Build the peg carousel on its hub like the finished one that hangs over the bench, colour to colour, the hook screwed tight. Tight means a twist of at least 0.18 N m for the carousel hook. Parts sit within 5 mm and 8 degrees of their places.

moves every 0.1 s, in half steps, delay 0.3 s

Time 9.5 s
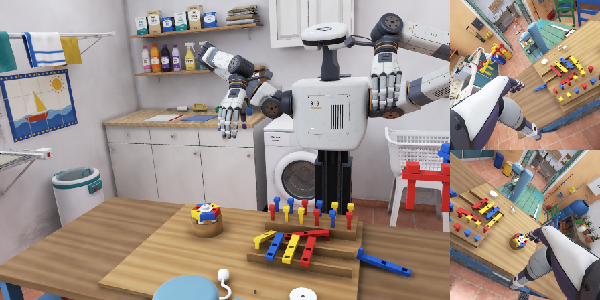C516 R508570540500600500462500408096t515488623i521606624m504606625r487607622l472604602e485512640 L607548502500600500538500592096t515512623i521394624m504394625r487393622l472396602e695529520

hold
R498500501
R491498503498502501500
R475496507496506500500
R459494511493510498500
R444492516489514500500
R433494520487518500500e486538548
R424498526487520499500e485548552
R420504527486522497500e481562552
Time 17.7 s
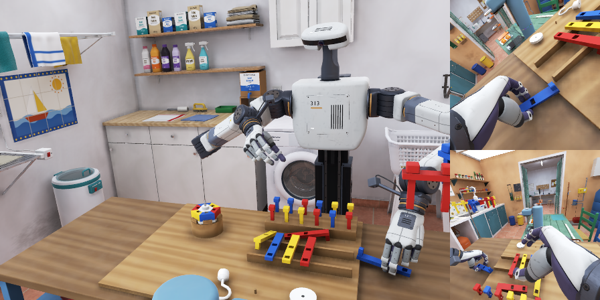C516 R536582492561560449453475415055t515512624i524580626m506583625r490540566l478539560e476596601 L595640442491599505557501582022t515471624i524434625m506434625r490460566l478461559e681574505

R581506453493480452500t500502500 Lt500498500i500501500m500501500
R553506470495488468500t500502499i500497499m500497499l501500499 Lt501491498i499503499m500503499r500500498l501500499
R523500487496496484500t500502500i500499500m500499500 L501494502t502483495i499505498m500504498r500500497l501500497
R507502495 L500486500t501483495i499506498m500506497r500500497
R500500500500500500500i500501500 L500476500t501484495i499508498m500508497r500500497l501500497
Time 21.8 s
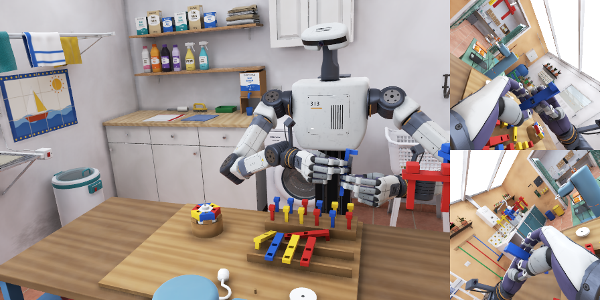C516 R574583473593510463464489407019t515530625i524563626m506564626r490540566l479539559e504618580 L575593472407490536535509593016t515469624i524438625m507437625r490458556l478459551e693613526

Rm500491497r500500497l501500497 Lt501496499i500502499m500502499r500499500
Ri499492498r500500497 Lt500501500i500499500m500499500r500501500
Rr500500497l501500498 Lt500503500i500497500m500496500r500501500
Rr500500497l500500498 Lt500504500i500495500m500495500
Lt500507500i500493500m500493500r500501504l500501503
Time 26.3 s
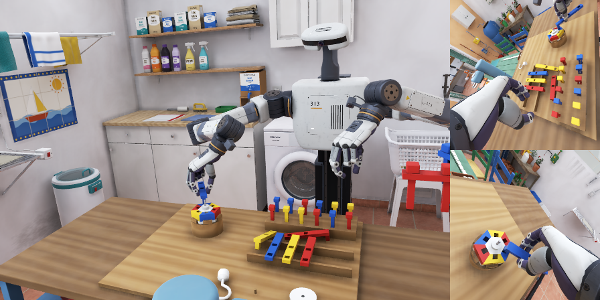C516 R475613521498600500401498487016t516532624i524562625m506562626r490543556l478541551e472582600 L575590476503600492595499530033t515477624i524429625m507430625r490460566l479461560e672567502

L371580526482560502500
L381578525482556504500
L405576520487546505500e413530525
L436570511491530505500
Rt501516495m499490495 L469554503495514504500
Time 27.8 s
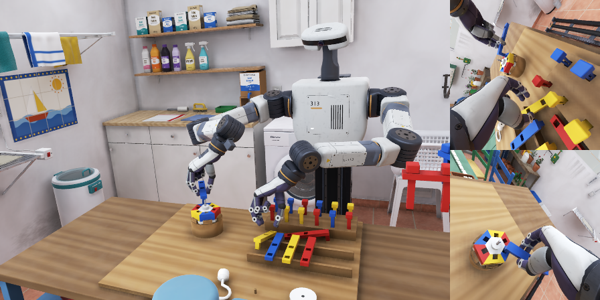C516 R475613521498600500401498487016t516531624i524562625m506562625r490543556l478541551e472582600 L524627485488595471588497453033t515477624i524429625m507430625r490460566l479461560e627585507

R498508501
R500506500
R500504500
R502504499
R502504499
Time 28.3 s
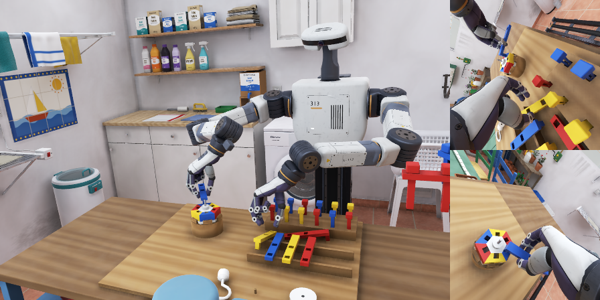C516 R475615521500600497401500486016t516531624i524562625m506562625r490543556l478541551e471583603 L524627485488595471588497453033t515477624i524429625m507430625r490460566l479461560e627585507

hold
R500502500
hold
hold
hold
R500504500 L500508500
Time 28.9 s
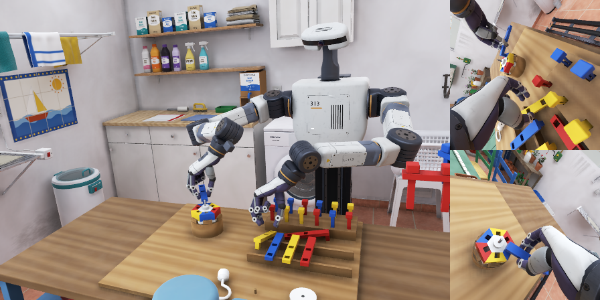C516 R475616521500600497401500486016t516531624i524562625m506562625r490543556l478541551e471584603 L524627485488595471588497453033t515477624i524429625m507430625r490460566l479461560e627585507

R500508500 L501518497
R500512500 L501530497
R500516500 L499536498t500496500i500504500m500505500
R498514501 L500534500
R498508501t500512496i499494498m500493497 L500528500t500496500i500505500m500505500
R500502500t500504499i500498499m500498499 L500514500t500496500i500504500m500505500
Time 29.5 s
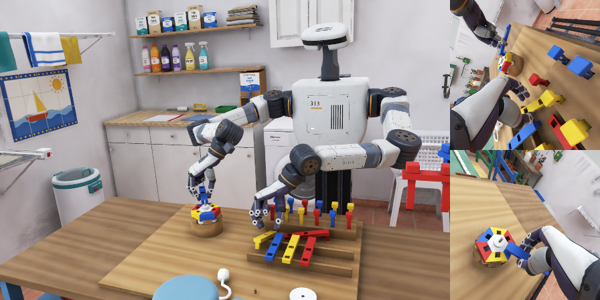C516 R475618521500600497401500486016t516531624i524562625m506562625r490543556l478541551e471584603 L524630485488595471588497453033t515477624i524429625m507430625r490460566l479461560e627587507

Rt500499500i500501500m500501500 Li500504500m500505500
Rt500497500i500504500m500503500 Lt500496500i500505500m500505500
Rt500496500i500505500m500505500 Lt500501500i500505500m500501500
Rt500493500i500508500m500508500r500498504l500500503 Li500503500
Rt500495500i500505500m500506500l500499503 Lt501493498i499502499m499504498l500500499
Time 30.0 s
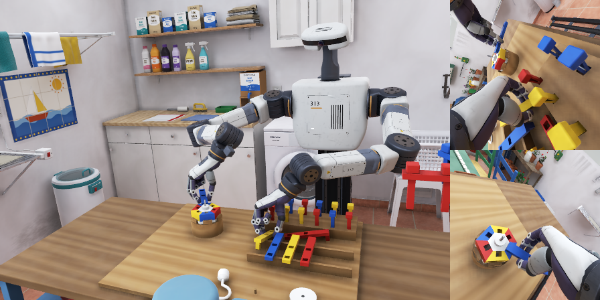C516 R475620521500600497401500486018t516530625i524563625m506563625r490543556l478541551e472585603 L524636485488595471588497453020t515472624i524436625m507437626r490460566l479461560e627590508

Rr500498507l501498506 Lt502485496i499503498m499507497r500500497l500500497
Rr500500504 Lt502480494i499506497m499509496l501500497
Rr500500502l500500503 Lt501483495r500500497
R500498500r500500502l500500502 Li499508498r500500497l501499498
R500488500 Ll501500498
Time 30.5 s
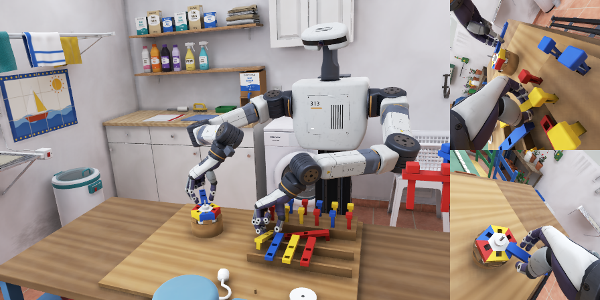C516 R475620521500600497401500486033t515523625i524571625m506571625r490541560l478540555e472585603 L524636485488595471588497453017t515471624i524438625m506439625r490460565l478461559e627590508

R500474500 L500498500r500500497l500500498
R500454500r500500502l500500501 L500482500r500500497l500500498
R500440500 L502460499
R500446500r500499501 L511428500r500499497l500499498
R500462500 L525406499502498499500e525454480
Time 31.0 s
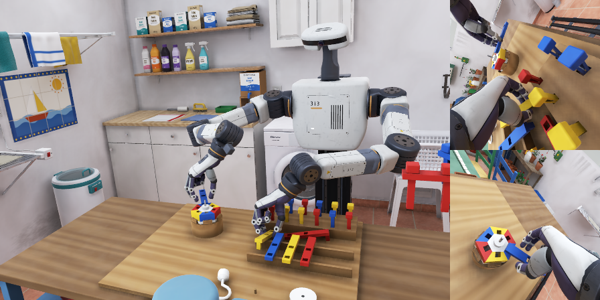C516 R475617521500600497401500486033t515523624i524571625m506571625r490541564l478539559e471584603 L524636485488595471588497453016t515470624i524439625m506439625r490460561l479460555e627590508

R500482500 L557414498506494498500e555460476
L590438497508490497500r500499499l500499499e587476475
R502500499 L620464496512488498500e613490478
L637478496514486497500
L644484496514486497500r499499499l500500499
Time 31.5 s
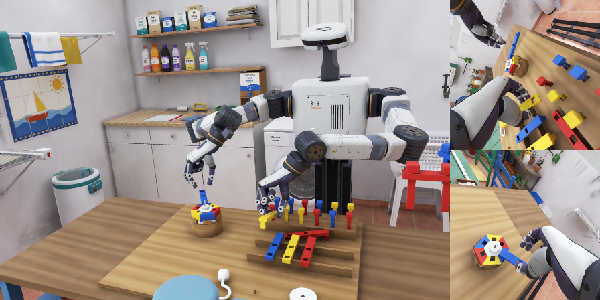C516 R475606521500600497401500486033t515523624i524571625m506571625r490540566l478539559e471580601 L530618485489596473589497454016t515470624i524439625m506439625r490459557l478459552e633581504

L644486496513486495500
L642486497513484495500
L642486497513484495500e625492527
L637488496514486497500e617488534
L626488496514488497500
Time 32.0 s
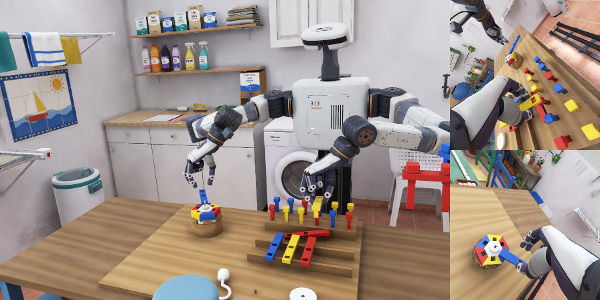C516 R475606521500600497401500486033t515523624i524571625m506571625r490540566l478539559e471580601 L564611484494598481594499465016t515470624i524439625m506439625r490458556l478458551e665581502

L595492497509490497500
L559496499506494498500
L527498499
hold
L500500500501500497500
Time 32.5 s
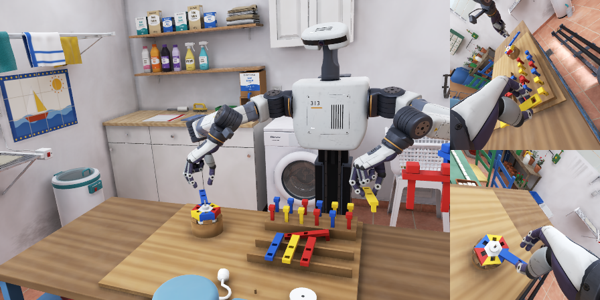C516 R475606521500600497401500485033t515523624i524571625m506571625r490540566l478539559e471580601 L597608484498600491597500477016t515470624i524439625m506439625r490458556l478458551e693579510

L500500500
hold
B500499497
B500498490
Lt500484496r500499500 B500496479
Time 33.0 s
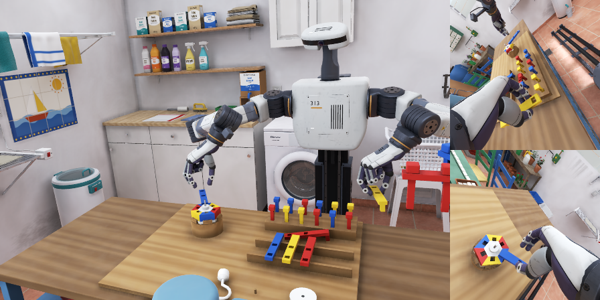C516 R475606521500600497401500486033t515523624i524571625m506571625r490540566l478539559e471580601 L600608484499600492598499478016t515470624i524439625m506439625r490458556l478458551e696578512

B500493466
B500490455
B501488446
B502486438
B502485431
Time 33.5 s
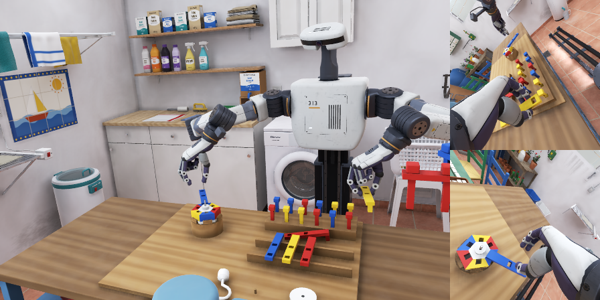C516 R468606529500600497400500491033t515523624i524571625m506571625r490540566l478539559e469580610 L591608485498600492596499472016t514470624i524439625m506439625r490457556l478458551e687578507

B503484426
B504483423
B505483421
B506483421
B507484423
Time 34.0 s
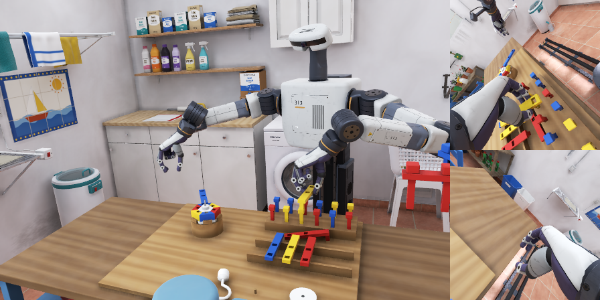C516 R443606568499600497401500515033t515523624i524571625m506571625r490540566l478539559e462580646 L552608496497600493587499450016t514470624i524439625m506439625r490457556l478458551e651578495

B508486427
B508487432
B507489439
B506491448
L502500499501500502500 B506493457
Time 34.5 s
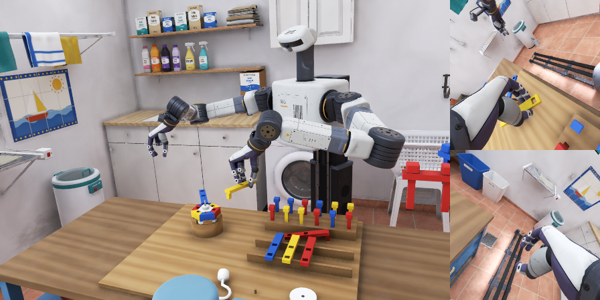C516 R423606619499600497410500543033t515523624i524571625m506571625r490540566l478539559e465580688 L507608519495600494569499428016t514470624i524439625m506439625r490457556l478458551e602578489

B505495468
B503497479
B501499490
hold
hold
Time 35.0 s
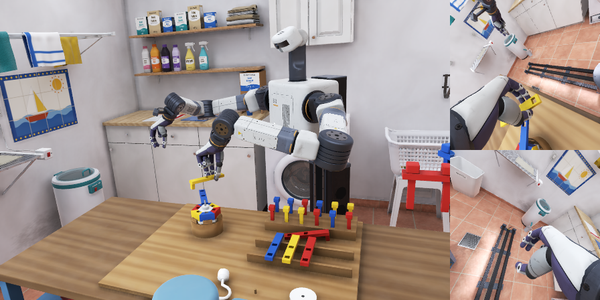C516 R419606651498600497418500558033t515523624i524571625m506571625r490540566l478539559e473580713 L484608538494600495555499417016t514470624i524439625m506439625r490457556l478458551e571578492

hold
hold
hold
hold
hold
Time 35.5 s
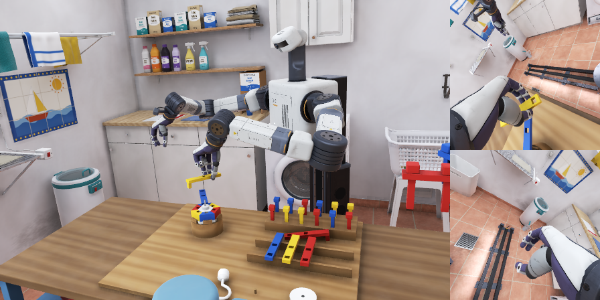C516 R420606655498600498420500560033t515523624i524571625m506571625r490540566l478539559e474580715 L482608541493600496553500415016t514470624i524439625m506439625r490457556l478458551e568579493

hold
L514500486502498499500
L529500468503496497500
L555500441504492494500
L574502422506488493500
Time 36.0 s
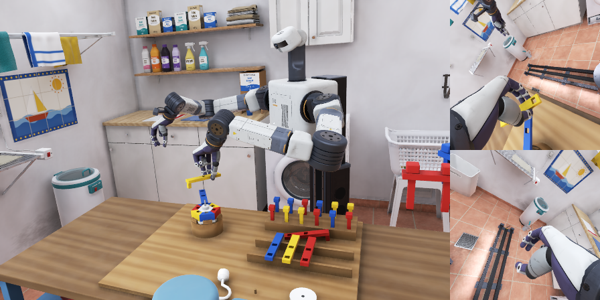C516 R419606656498600498420500560033t515523624i524571625m506571625r490540566l478539559e474580715 L481608541493600496553500415016t514470624i524439625m506439625r490457556l478458551e568579493

L574508422506488493500t502484495m500508497
L557518441504492494500
L531526467
L510528488501498497500
L500520500
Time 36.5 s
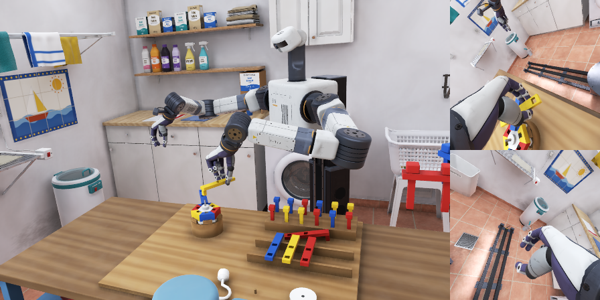C516 R419606655498600497420500560033t515523624i524571625m506571625r490540566l478539559e474580715 L495608526498600499559501420016t514470624i524439625m506439625r490457556l478458551e586577489

hold
hold
hold
hold
L500502500497500503500
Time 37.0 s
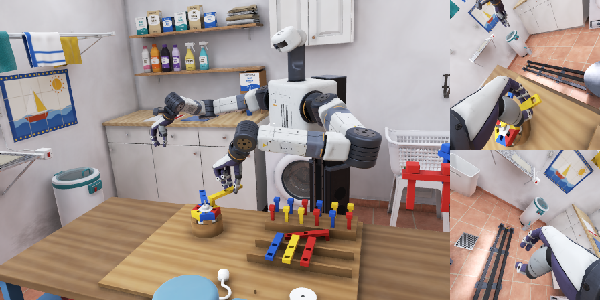C516 R419606656498600498420500560033t515523624i524571625m506571625r490540566l478539559e474580715 L499614522500600501561501421016t514470624i524439625m506439626r490457556l478458551e591577489

L500506500496500506500
L502508499496500506500
L501508497
L500506500
L499506503
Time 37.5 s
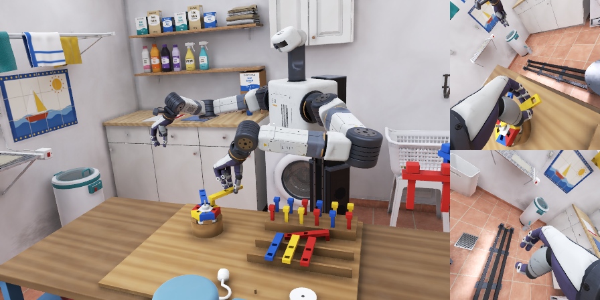C516 R419606656498600498420500560033t515523624i524571625m506571625r490540566l478539559e474580715 L500614522498600499561501421016t514470624i524439625m506439626r490457556l478458551e592577489

L498504501
L499504498
L501504497
hold
L501502502
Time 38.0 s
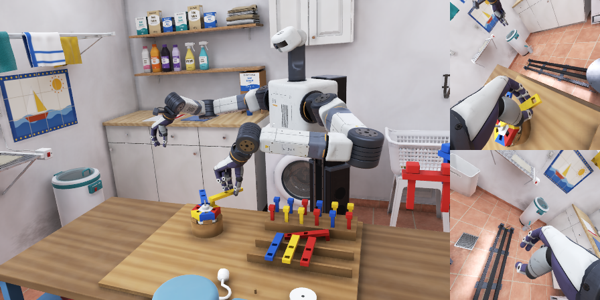C516 R419606656498600498420500560033t515523624i524571625m506571625r490540566l478539559e474580715 L500616522496600498561501421016t514470624i524439625m506439626r490457556l478458551e593577489

hold
hold
hold
Rt500499500i500502501m500499500
Rt499492501i498511502m500492496
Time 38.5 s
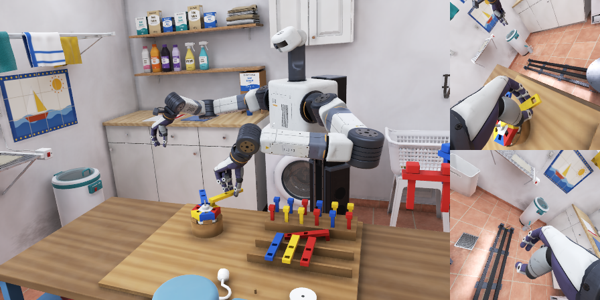C516 R419606656498600498420500560033t515523624i524571625m506571625r490540566l478539559e474580715 L500616522496600498561501421016t514470624i524439625m506439626r490457556l478458551e593577489

Rt499480502i496523502m499478479
Rt500471499i496529498m500474459
Rt500474497i494523496m501483460
Rt501484497i495512497
Ri496504498m500500489
hold
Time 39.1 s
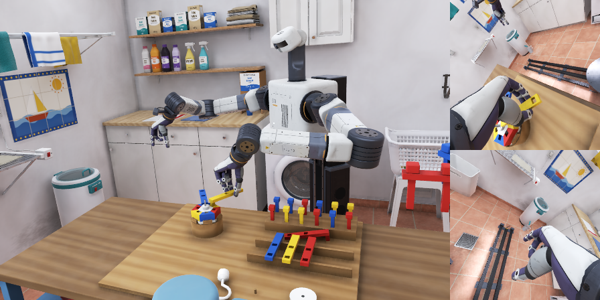C516 R419606656498600498420500560052t514504626i521594627m505548602r490540566l478539559e474580715 L500616522496600498561501421016t514470624i524439625m506439626r490457556l478458551e593577489

hold
Rm500500499 L500504500t502484495i498508497
L500508500
L500514500
L500514500
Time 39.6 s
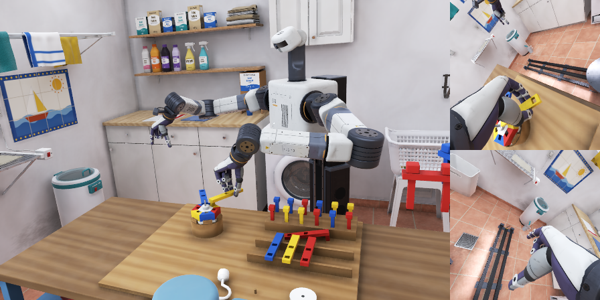C516 R419606656498600498420500560072t516488623i515605623m506543575r490540566l478539559e474580715 L500616522496600498561501421016t514470624i524439625m506439626r490457556l478458551e593577489

L500512500
L500508500502500499500t502488496i499506498m500507497
Lt501496499i500502499m500502499
Lt500501500i500499500m500499500
Lt500503500i500497500m500497500
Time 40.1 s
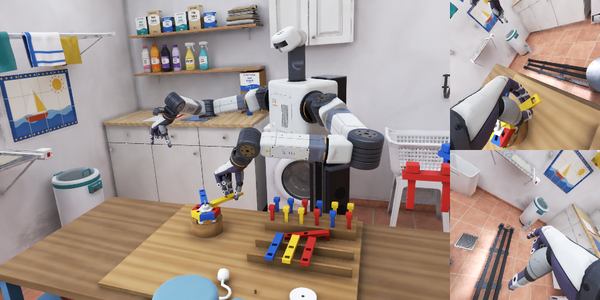C516 R419606656498600498420500560072t516488623i515605623m506543575r490540566l478539559e474580715 L500620522497600498561501421016t514470624i523439625m506439626r490457556l478458551e593578489

L500500500t500505500i500495500m500495500
Lt500507500i500492500m500491500r500502504l501501504
Lt500504500m500493500r500501503l500501503
Lr500502507l501502505
Lt501500500r500500504l500501503
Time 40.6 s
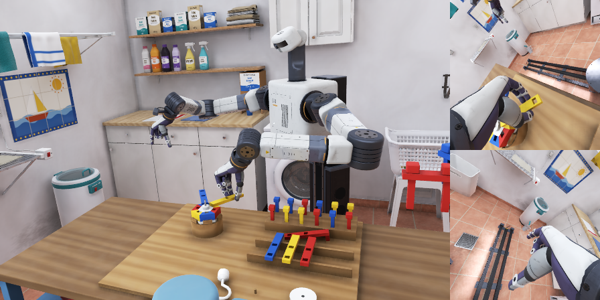C516 R419606656498600498420500560072t516488623i515605623m506543575r490540566l478539559e474580715 L500620522497600499561501421025t514475624i523434625m506435626r490457556l478458551e593578489

Li501500500r500500504
L500498500t501497500i501503500m500503499r500501504l501500504
L500486500t500495499i500501500r500501503l501500503
L501470497t500498500i500502500m500502500
L506456487500498500500t500495499i499502500m500502500e508480497
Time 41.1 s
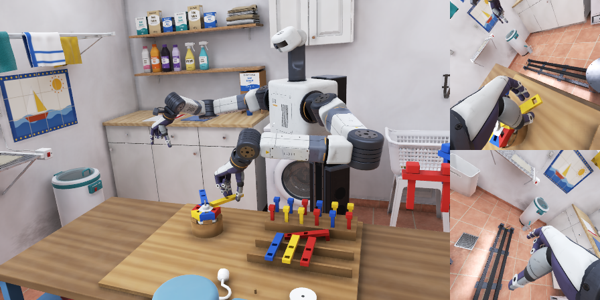C516 R419606656498600498420500560072t516488623i515605623m506543575r490540566l478539559e474580715 L500620522497600499561501421033t515478624i524429625m506429626r490459563l478460556e593578489

L516454473500494500500t500502500i500499500m500499500
L531472446499486498500t500495499i500502499m500503499r500500499
L548494421499480498500t500502501i501500500m500499500r500500501
L560508401501476497500i500500501m500500501r500500501
L564512391502474499500i500499501
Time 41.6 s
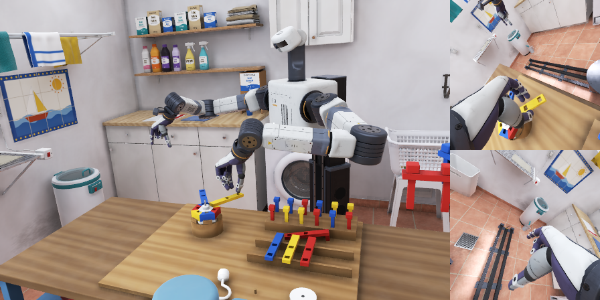C516 R419606656498600497420500560072t516488623i515605623m506543575r490540566l478539559e474580715 L502611518497600499563501422027t515473624i523431625m506432625r490460566l479461559e595575489

L566512389502472499500
L564512389501472497500
L566512389501472497500
L566514389501474497500
L561514394499474498500
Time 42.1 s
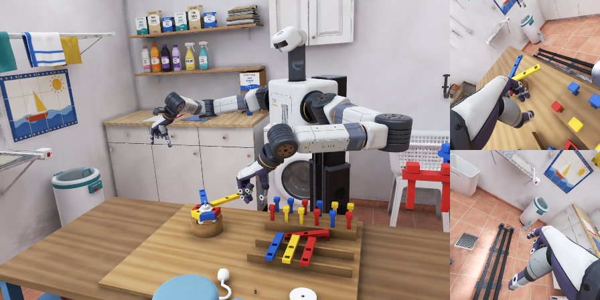C516 R419606656498600497420500560072t516488623i515605623m506543575r490540566l478539559e474580715 L518613492498600499579501439028t515475624i524432626m506432626r490460567l479460559e613568491

L555514405499476498500
L542524429500482500500
L528536454500488500500
L513536476
L504528492
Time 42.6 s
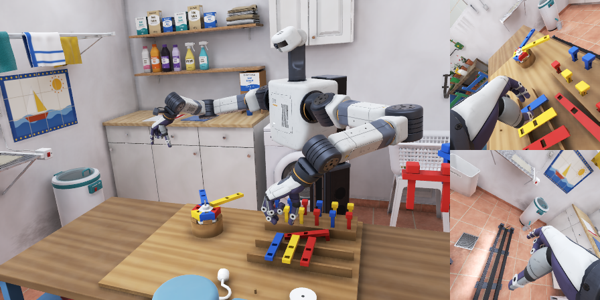C516 R419606656498600497420500560072t516488623i515605623m506543575r490540566l478539559e474580715 L532616467500600500590500457028t515475624i524432626m506432626r490460567l479460559e622563494

L500516500
hold
hold
hold
L500500500
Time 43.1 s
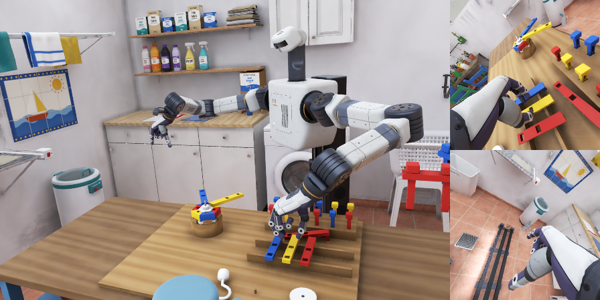C516 R419606656498600498420500560072t516488623i515605623m506543575r490540566l478539559e474580715 L536624460500600500593500462028t515475624i524432626m506432626r490460567l479460559e622563494

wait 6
L500510500
L500518500
L500530500
L499536498t500494500i500506500m500506500
L500534500
L500526500i500506500m500506500
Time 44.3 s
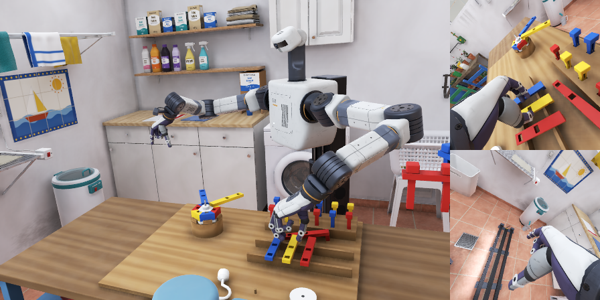C516 R419606656498600498420500560072t516488623i515605623m506543575r490540566l478539559e474580715 L536626461500600500592500462028t515475624i524432626m506432626r490460567l479460559e622563494

Lt500501500i500506500
Lt500495499i500502499m500502499r500500499
L500510500501500497500t501488497i499504498m500505498r500500497l500500498
Lt502481494i499506497m500507497
Lt502481494i499507498r500500497l501500497
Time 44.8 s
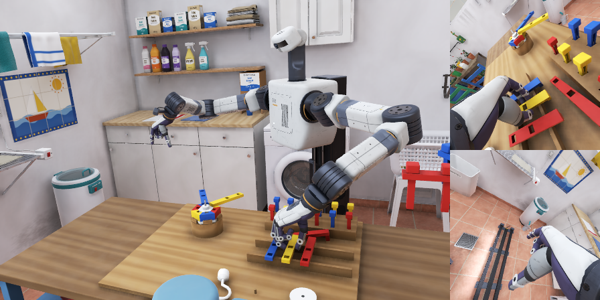C516 R419606656498600497420500560072t516488623i515605623m506543575r490540566l478539559e474580715 L536631461499600500593501462018t515472625i524439626m506438626r490460567l479460559e621564494

L500506500i499508498m499507497r500500497
L500490500m499508497r500500497l501499498
L494472502499502498500r500500497l500500498
L476454511499506498500
L453448524500510500500r500499497l500500498
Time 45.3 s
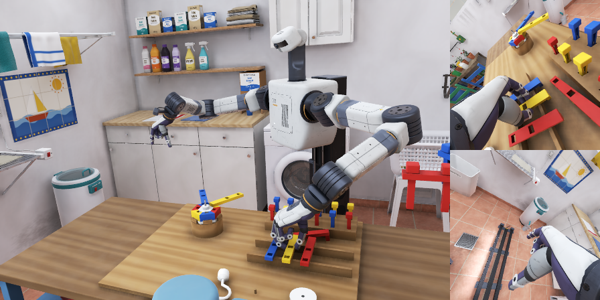C516 R419606656498600497420500560072t516488623i515605623m506543575r490540566l478539559e474580715 L536632460499600500593501462016t515469624i524438625m506438625r490460562l479460556e621565494

L421448535500516500500
L395454545500520500500r500499497l500499498
L382458550500524500500e401534479
L377458554500526500500
L377454554500524500500r500499499l500499499
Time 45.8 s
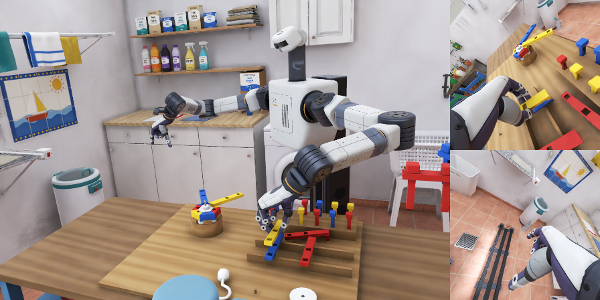C516 R420606656498600498420500560072t516488623i515605623m506543575r490540566l478539559e474580715 L524620466500600500589500454016t515469624i524438625m506438625r490459558l479460553e616567492

L378458558500524500500
L378462556500524500500
L377470554500526500500r499498499
L381482552500524500500
L387494552499522503500
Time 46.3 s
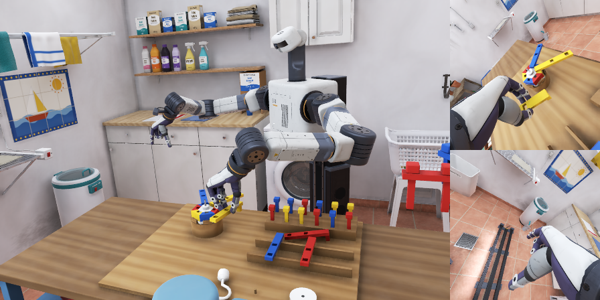C516 R419606656498600498420500560072t516488623i515605623m506543575r490540566l478539559e474580715 L492609480500600500576500436016t515469624i524438625m506438625r490458556l478458551e587575489

L411514541499518503500
L440530528498514501500
L469536514
L489530504
L499520498
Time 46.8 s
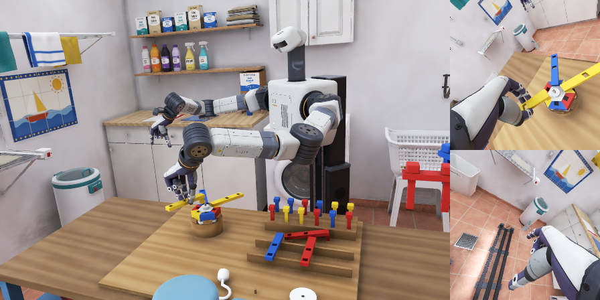C516 R419606656498600498420500560072t516488623i515605623m506543575r490540566l478539559e474580715 L465608492500600501562500422016t515469624i524438625m506438625r490457556l478458551e553574498

hold
hold
hold
hold
hold
hold
